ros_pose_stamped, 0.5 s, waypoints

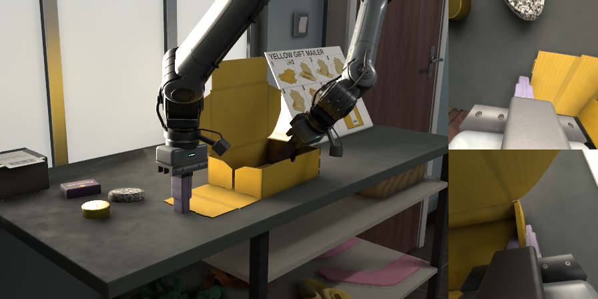R 265 12 31, 64 13 -75, 21 -98 0, 13. L 165 383 13, -1 4 -100, 20 -98 -4, 0. Base. Camera -664 906 384, 77 -58 -25, -60 -80 1
right_pose: {position: {x: 0.2652, y: 0.0119, z: 0.0313}, orientation: {x: -0.931, y: -0.097, z: -0.350, w: 0.036}}
right_gripper: {position: 0.0134}
left_pose: {position: {x: 0.1653, y: 0.3829, z: 0.0127}, orientation: {x: -0.995, y: -0.100, z: 0.004, w: 0.021}}
left_gripper: {position: 0.0000}
base: {forward: 0.0000, left: 0.0000, turn_left: 0.000}

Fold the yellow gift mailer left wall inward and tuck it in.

right_pose: {position: {x: 0.2648, y: 0.0113, z: 0.0236}, orientation: {x: -0.929, y: -0.097, z: -0.356, w: 0.035}}
right_gripper: {position: 0.0095}
left_pose: {position: {x: 0.1672, y: 0.3703, z: 0.0257}, orientation: {x: -0.995, y: -0.101, z: 0.001, w: -0.003}}
base: {forward: 0.0001, left: 0.0000, turn_left: 0.000}
